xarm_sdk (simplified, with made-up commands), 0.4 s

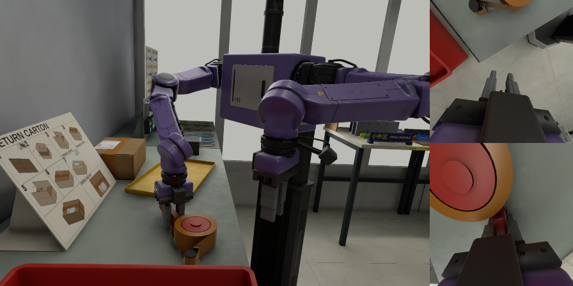R 469 88 20, 0 0 -100, 99 -15 0, 26. L 408 377 172, -1 0 -100, -97 -26 0, 24. Base. Camera 815 706 438, -59 -77 -25, -80 60 5
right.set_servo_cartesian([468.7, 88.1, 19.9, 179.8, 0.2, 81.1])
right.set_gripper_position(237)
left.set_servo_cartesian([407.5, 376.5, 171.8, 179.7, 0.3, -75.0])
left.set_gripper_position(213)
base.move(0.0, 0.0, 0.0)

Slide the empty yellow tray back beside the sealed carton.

right.set_servo_cartesian([468.1, 87.4, 16.5, 180.2, 0.3, 81.1])
right.set_gripper_position(516)
left.set_servo_cartesian([406.7, 376.8, 172.2, 179.8, 0.3, -75.0])
